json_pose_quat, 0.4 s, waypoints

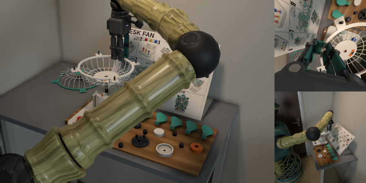R 743 -241 1038, 0 0 -100, -99 17 0, 28. Camera -397 -620 1543, 84 23 -49, 28 -96 4
{"arm": {"position": [0.743, -0.241, 1.038], "rotation": [0.000, 0.645, -0.764, 0.002], "gripper": 0.028}}

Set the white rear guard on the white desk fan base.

{"arm": {"position": [0.743, -0.241, 1.016], "rotation": [0.001, 0.645, -0.764, 0.001], "gripper": 0.017}}
